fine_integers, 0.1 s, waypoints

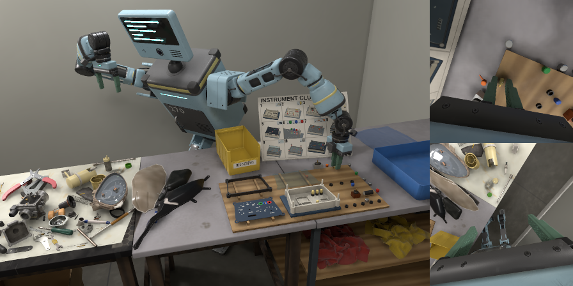R 393 -179 376, 0 0 -100, 0 -100 0, 110. L -17 734 25, 3 -2 -100, 59 80 0, 18. Base. Camera 1243 1065 792, -70 -55 -46, -59 81 -7
39305,-17900,37568,-31404,-7,-32,11000,-1663,73377,2465,9722,29527,-202,1838,0,0,0

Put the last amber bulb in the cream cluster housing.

39313,-17942,37638,-31414,-2,-4,11000,-1666,73365,2183,9743,29518,-194,1838,19,14,-1
